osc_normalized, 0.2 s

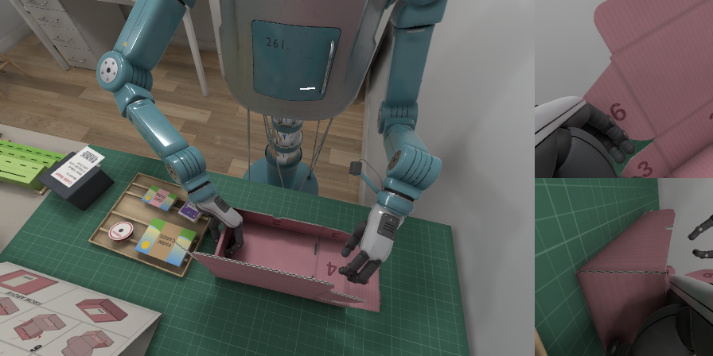R 541 -102 23, 64 -6 -77, 10 100 0, 5, tips 16 40 123, 21 60 126, 4 61 124. L 553 174 120, 28 -28 -92, -94 9 -32, 27, tips 15 -26 124, 21 -68 125, 5 -68 125. Base. Camera 688 27 630, -51 -7 -86, -16 99 1

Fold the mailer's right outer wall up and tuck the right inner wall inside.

[0.000, 0.000, 0.000, 0.000, 0.000, 0.000, 0.82, -0.007, -0.045, 0.016, 0.002, 0.039, 0.009, 0.000, 0.014, 0.005, 0.000, 0.000, 0.000, 0.000, 0.000, 0.000, 0.44, 0.000, 0.000, 0.000, 0.000, 0.000, 0.000, 0.000, 0.000, 0.000, 0.000, 0.000, 0.000]
